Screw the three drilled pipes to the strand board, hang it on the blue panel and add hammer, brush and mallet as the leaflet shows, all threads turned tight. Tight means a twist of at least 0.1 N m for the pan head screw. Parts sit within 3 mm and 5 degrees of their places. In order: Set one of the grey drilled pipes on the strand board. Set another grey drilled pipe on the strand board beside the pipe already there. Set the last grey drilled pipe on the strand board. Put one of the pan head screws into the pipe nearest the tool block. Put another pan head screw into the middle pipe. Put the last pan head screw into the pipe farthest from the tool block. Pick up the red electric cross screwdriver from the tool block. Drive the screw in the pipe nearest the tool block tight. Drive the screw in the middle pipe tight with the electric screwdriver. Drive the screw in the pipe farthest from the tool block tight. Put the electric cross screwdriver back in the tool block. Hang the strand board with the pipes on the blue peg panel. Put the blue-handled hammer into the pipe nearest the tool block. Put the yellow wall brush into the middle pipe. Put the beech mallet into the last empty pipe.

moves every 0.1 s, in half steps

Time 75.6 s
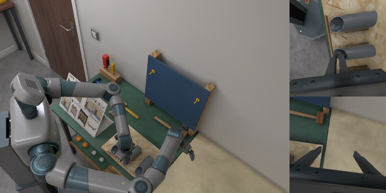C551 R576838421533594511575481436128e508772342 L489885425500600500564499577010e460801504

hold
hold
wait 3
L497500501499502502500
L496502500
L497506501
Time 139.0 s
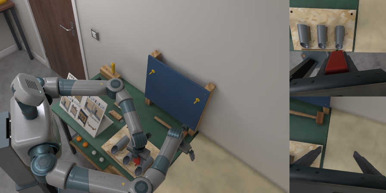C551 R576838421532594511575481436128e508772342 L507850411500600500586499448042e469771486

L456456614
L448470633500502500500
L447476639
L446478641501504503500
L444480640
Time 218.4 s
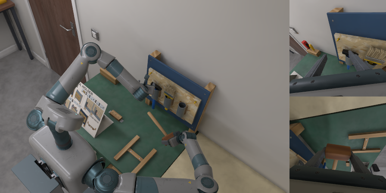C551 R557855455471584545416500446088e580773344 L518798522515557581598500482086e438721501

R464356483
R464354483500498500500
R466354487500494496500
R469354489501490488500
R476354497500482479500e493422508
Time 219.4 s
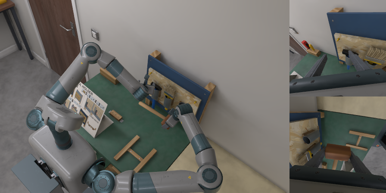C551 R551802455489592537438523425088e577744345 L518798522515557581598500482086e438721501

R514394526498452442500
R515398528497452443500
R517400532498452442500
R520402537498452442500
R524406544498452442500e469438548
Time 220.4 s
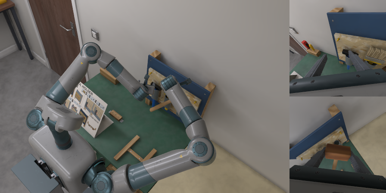C551 R563767472536584542525535409088e567720363 L518798522515557581598500482086e439721501

R547426575498452442500
R546426577498452442500e484482534
R546426577498452442500e486484528
R543426577498452442500e486488525
R541432571498456446500e491496521
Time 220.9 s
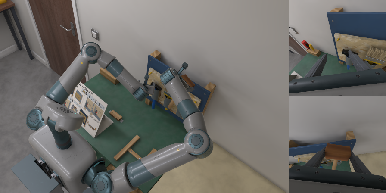C551 R573753487550568554563515423088e563715369 L518798522515557581598500482086e439721501

R534444563500460453500e496502518
R523470547500470466500
R514494531501480477500
R506508515
hold
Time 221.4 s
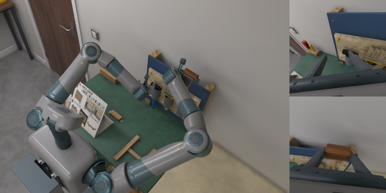C551 R578749496553558563576501435088e563716371 L518798522515557581598500482086e439721501

R496500500499498498500
R495498498
hold
hold
R496516502502500499500
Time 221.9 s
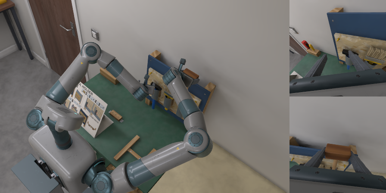C551 R578750496552558562577500436088e563717371 L518798522515557581598500482086e439721501

R498538501
R498568501501500497500
R498588501
R496604500e519548515
R496612500e520552516
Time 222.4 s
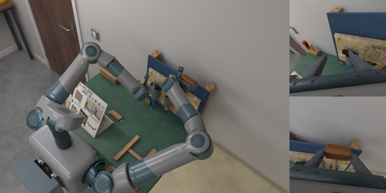C551 R578765496553557563577500436088e566723372 L518798522515557580598500482086e439721501

R497616499e518554517
R496618497e519560519
R496618497e519564519
R495618498e518564520
R496618500
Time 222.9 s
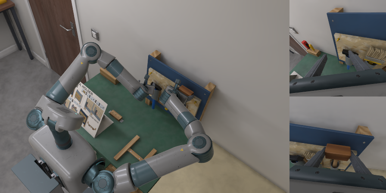C551 R578788496553557563576500436088e570734375 L518798522515557581598500482086e439721501

R495616498
R496604500
R497588499e507554521
R498570501
R498552501
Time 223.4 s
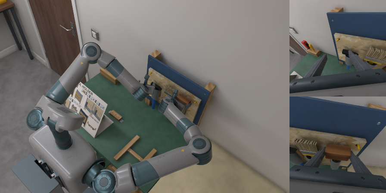C551 R578808496553557563576500436088e573745378 L518798522515557581598500482086e439721501

R496532500
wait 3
R497496499
hold
hold
R499496498
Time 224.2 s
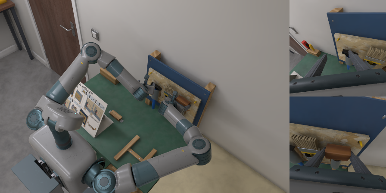C551 R578811497553557563577500436088e573748378 L518798522515557581598500482086e439721501

R502498499
R500500500
R499504498
R497506499
R497506499
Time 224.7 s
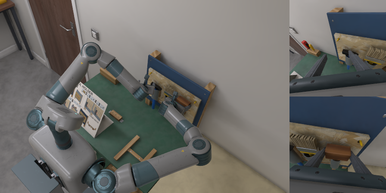C551 R579812496553557563577500436088e573749378 L518798522515557581598500482086e439721501

hold
hold
hold
hold
R495498498500500500513
hold
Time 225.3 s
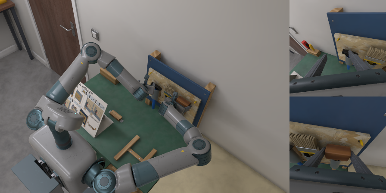C551 R579813497553557563577500436101e573749378 L518798522515557581598500482086e439721501

hold
R497498499
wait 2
R492492493
R484484483
R471470468
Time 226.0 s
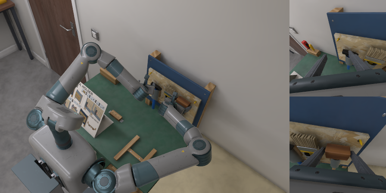C551 R578812495553557563576500436101e573749378 L518798522515557580598500482086e439721501

R458458455e501470477
R451450447
R449446443
R454450448
R461458457
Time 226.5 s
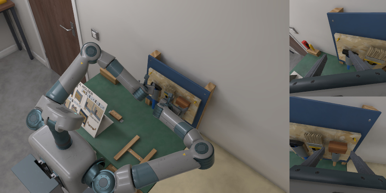C551 R569802485553557563577500436101e574743372 L518798522515557581598500482086e439721501

R472472469
hold
R491492491
R494496497
hold
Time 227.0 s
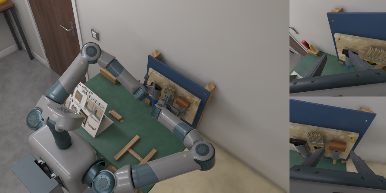C551 R567800482553557563577500436101e574741369 L518798522515557581598500482086e439721501

hold
hold
hold
hold
hold
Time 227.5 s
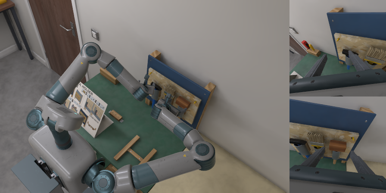C551 R567800482553557563577500436101e574741369 L518798522515557581598500482086e439721501

hold
hold
hold
hold
hold
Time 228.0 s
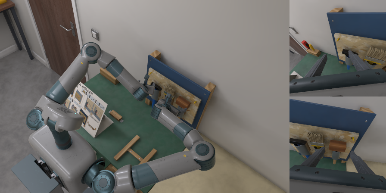C551 R567800482553557563577500436101e574741369 L518798522515557581598500482086e439721501

done
